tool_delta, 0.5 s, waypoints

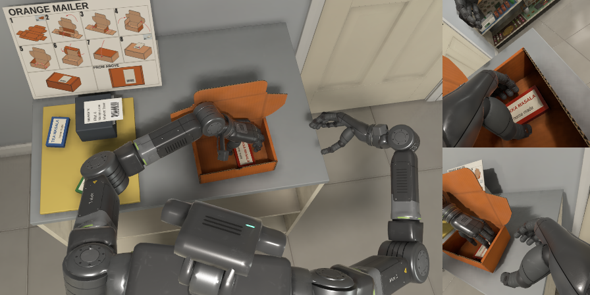R 307 1102 538, -76 62 -21, -27 0 96, 70, tips 15 4 124, 21 90 125, 4 89 125, -13 90 122, -28 92 108. L 99 1212 548, 1 100 -3, -98 0 -20, 64, tips 15 -5 124, 21 -85 126, 4 -85 125, -13 -85 122, -27 -94 108. Base. Camera 2048, 2 91 42, 100 -2 0

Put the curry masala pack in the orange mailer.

R500500500500500500501t500500500i500500500m500500500r500500500l500500500 L510569401500500505507t500501500i500495500m500495500r500495500l500499499 B500500500
